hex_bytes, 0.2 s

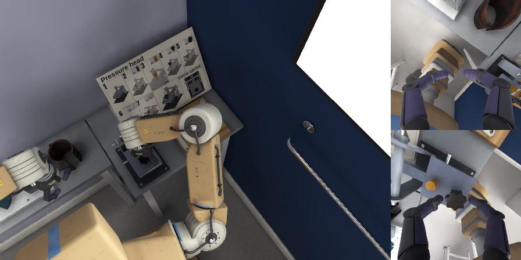R -185 1118 393, -1 100 -1, 86 0 -51, 51, tips 0 -34 146, 0 33 147. L -438 1055 276, 0 100 0, 35 0 94, 27, tips 0 22 130, 0 -21 131. Base. Camera 2080, 0 91 41, 100 0 0

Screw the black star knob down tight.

7F77FF7FE7F17F82689778008008008008008008027FB800800800800C84800800800800800800800800800
